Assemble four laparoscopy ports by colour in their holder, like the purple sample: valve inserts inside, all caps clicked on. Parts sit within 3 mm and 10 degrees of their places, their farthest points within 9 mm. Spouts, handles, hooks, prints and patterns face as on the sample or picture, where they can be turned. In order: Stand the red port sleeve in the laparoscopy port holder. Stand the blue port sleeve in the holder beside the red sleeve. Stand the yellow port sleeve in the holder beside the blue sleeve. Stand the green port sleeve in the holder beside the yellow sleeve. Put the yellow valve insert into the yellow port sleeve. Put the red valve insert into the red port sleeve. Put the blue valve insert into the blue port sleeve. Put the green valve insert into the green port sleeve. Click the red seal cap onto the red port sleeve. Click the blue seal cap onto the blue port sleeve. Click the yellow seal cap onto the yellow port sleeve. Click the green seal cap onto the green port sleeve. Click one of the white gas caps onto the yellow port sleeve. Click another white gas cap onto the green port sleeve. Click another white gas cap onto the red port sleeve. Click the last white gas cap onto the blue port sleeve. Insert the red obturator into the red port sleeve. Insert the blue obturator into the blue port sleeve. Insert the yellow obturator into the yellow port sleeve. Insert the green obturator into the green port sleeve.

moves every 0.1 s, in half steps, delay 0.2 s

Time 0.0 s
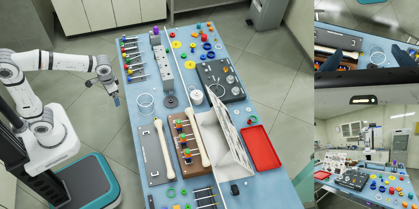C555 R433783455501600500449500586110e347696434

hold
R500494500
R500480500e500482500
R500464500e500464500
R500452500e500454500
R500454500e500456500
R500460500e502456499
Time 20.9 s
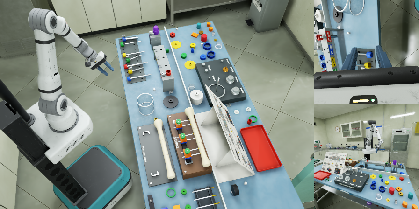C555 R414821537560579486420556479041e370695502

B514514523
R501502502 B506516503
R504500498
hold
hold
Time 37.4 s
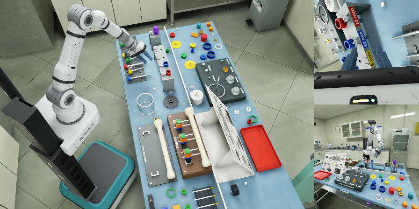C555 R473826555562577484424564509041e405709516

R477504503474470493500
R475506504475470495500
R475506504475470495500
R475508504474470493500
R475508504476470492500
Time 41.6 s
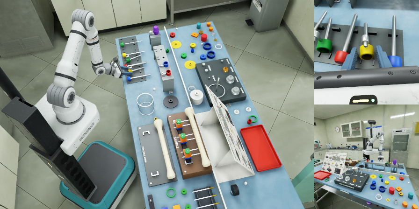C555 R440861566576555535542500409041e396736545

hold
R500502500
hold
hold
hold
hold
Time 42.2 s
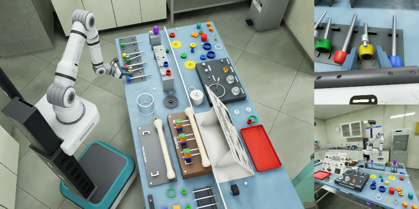C555 R441861566576555535542500409037e396736545

hold
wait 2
R494484496
R488466495503502501500
R493450499508510503500
R503444505513518504500
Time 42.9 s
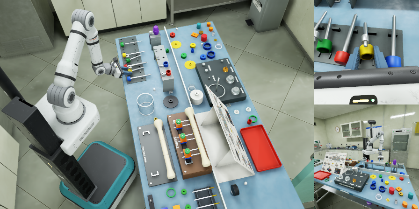C555 R440859566576555535542500409030e395735545

R513444512518526504500
R519448515523530506500
R522450518525532505500
R525450519523532506500
R524452517523532506500
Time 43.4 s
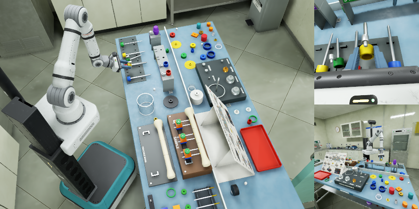C555 R442846568579554528523517404030e391724538

R524452517525532505500
R523456515526532507500
R525456514526532507500
R525458514525530505500
R524460513525530505500
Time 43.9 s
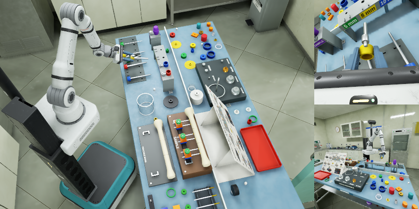C555 R448834572582554517494538408030e390716532

R523462511523530506500
R523462511524532508500
R523464511526532507500
R522466509525530505500
R523468506525530505500
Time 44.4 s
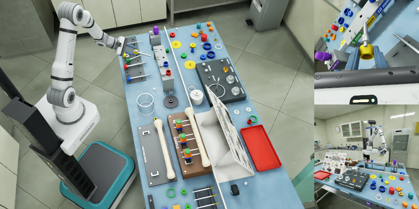C555 R455823575582557505465557426030e390711526

R523468506528530506500
R523470506528530506500
R523472506526530507500
R522474505526530507500
R524474504528528506500
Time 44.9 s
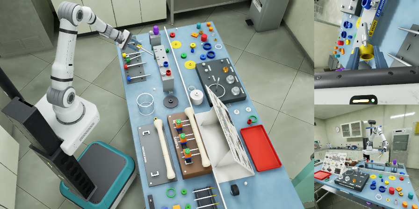C555 R460816577579561498446568450030e391709524

R523476502527528505500
R523478502525528505500
R523480502526530507500
R523480502528530506500
R521482498528528506500
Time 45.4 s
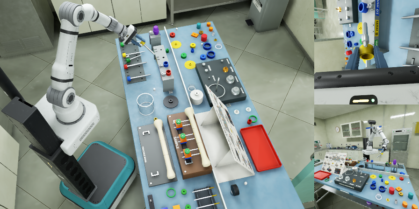C555 R467810578574567493433573486030e394707520

R521482498528528506500
R523484497528528506500
R524484499528528506500
R523486497530528505500
R523488497530528505500
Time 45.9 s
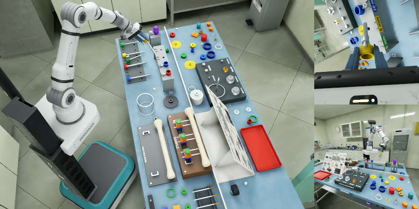C555 R472806577568573493429568518030e397706518

R524490495528528506500
R524490495528528506500
R524490495530528505500
R523492493530528505500
R523494493530528505500
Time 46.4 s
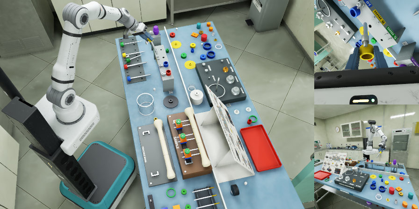C555 R479803576562578496436554555030e401705514

R525494492530528505500
R525494492530526505500
R524496490530526505500
R524496490530528505500
R526498489529528504500
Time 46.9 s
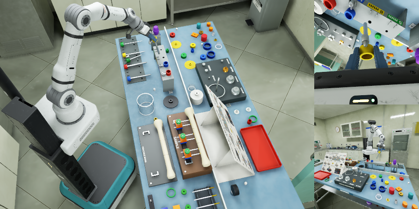C555 R485802574558581502449535579030e403705511

R526500489529528504500
R525504488530526505500
R523514488528526506500
R521522489524524504500
R514528493517516503500
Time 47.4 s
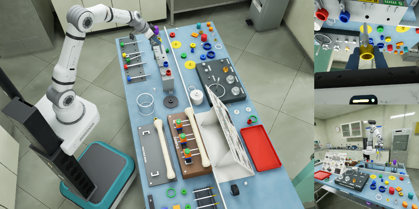C555 R492803571556582510472507596030e407704507

R505526497509508500500
R501516497
R500506500500500500500
hold
hold
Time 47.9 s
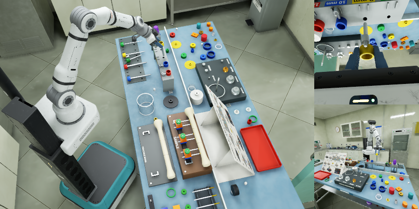C555 R494808571556582512479500598030e410706508

R499510498
R497522499
R497524499
R498516501
R497508499
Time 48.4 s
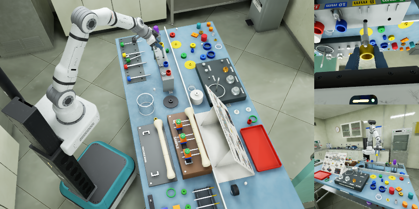C555 R494811571556582512479499598030e411707509

R497504499499500503500
R504504500497502508500
R512506501497502513500
R510506502499500512500
hold
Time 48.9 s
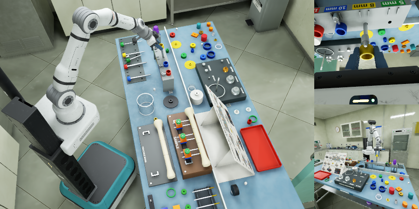C555 R494813571552585511480500598030e413709510

hold
hold
R503514501499500503500
R507530501498500505500
R507552501499500507500
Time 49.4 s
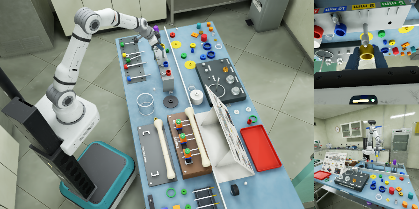C555 R495814571549586511479499598030e414710510

R505564502499500507500
R502572499
R500568500
R499550498
R500530500
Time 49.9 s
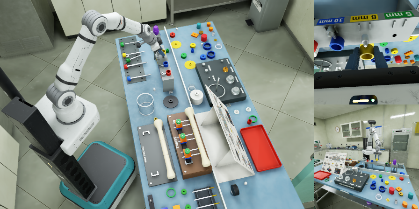C555 R496829571545588510479499598030e419717514

R499512498
R500504500500500500511
R500502500
hold
hold
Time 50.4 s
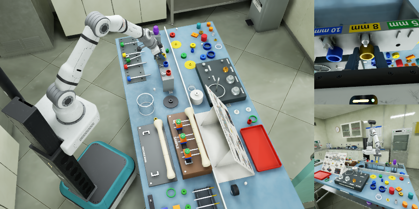C555 R496835571546588510479499598040e421721517

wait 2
R495482498
R490464498
R486452498497496499500
R481458498492490497500
R479470502485482496500
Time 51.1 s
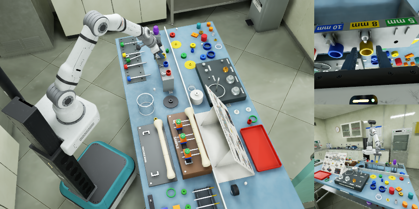C555 R495829571546588510478500598041e419717515

R474482502478474495495
R471492505473470495500
R473498504473470495500
R473500504475470495500
R473498504475470495500
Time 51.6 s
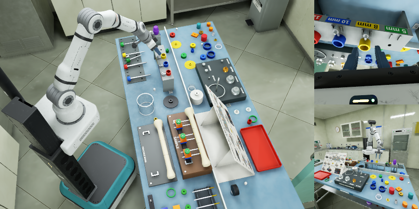C555 R488825572548588504458519589036e414714516

R473498504475470495500
R474500506475470495500
R476500505475470495500
R475500504475470495500
R475500504475470495500
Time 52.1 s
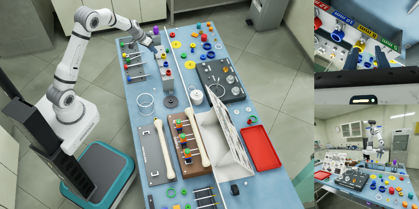C555 R482825573552586498438539568036e409714519

R474502506474470493500
R474502506474470493500
R474502506474470493500
R475502504474470493500
R474504506475470495500
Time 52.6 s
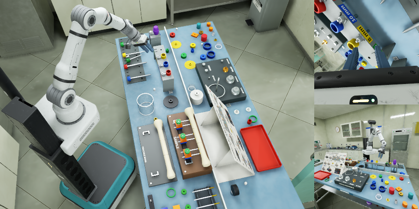C555 R476825574557582493427554542036e406714522

R474504506475470495500
R474504506476470492500
R474504506476470492500
R475504508476470492500
R475504508476470492500
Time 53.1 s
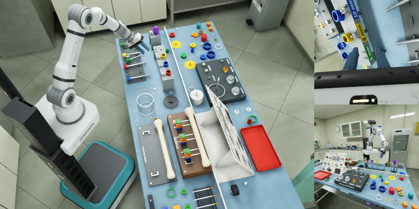C555 R468826576565575492425566504036e401714525

R474506506475470490500
R474506506473470491500
R475508508474470493500
R475506508476472492500
R475506508478472491500
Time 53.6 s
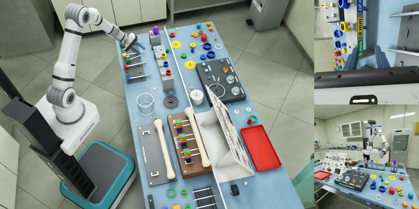C555 R462828578573569494433568469036e396715529

R473508509475470490500
R475508508475470490500
R475510508475470490500
R473510509475470490500
R473510509475470490500
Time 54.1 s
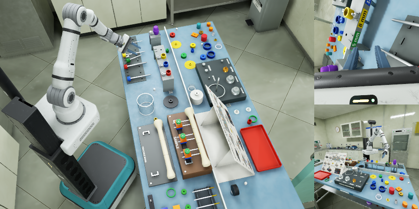C555 R456830581579561500451563440036e392717532

R473510509477470489500
R473512509478470491500
R473512509477470489500
R473514509477470489500
R471514510477470489500
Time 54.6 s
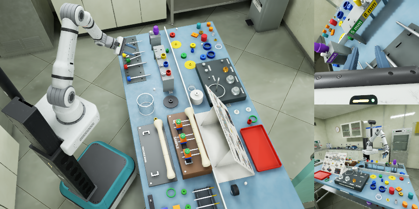C555 R449832583583556508473552419036e388719535

R473514509477470489500
R472514512477470489500
R471516510477470489500
R472516512477468489500
R471516510477468489500
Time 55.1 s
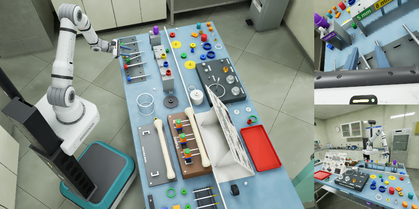C555 R442836586584550519501535406036e385722538

R473518509477470489500
R471520510477470489500
R471524510479470488500
R471532510479470490500
R476540510482474491500
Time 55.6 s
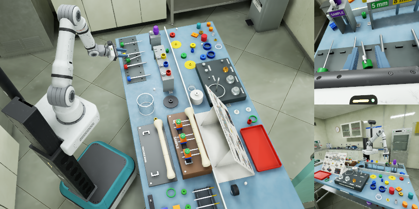C555 R434841589582547533532511406036e381726542

R485538505488482495500
R492530502495492498500
R497516499
R500506500500500500500
hold
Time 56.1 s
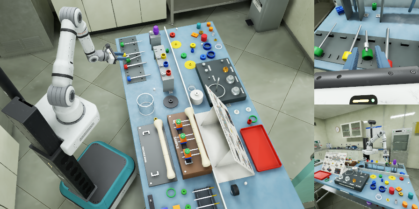C555 R430850590579547540545501411036e381732546

hold
R505512502
R512526505
R519542511
R521548512
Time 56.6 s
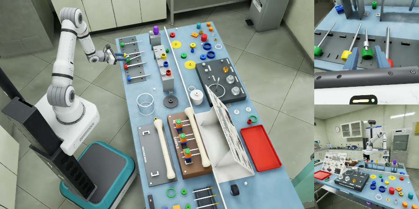C555 R431851590579546540545501410036e381733547

R517540507
R511524504
R505510502
R503504501
hold
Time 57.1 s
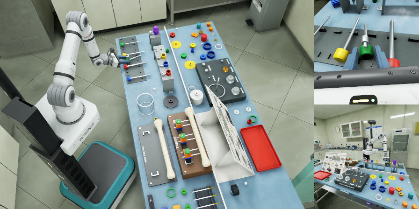C555 R435860592579546540545501410036e385743551

hold
R500500500500500500464
hold
R500502500
hold
hold
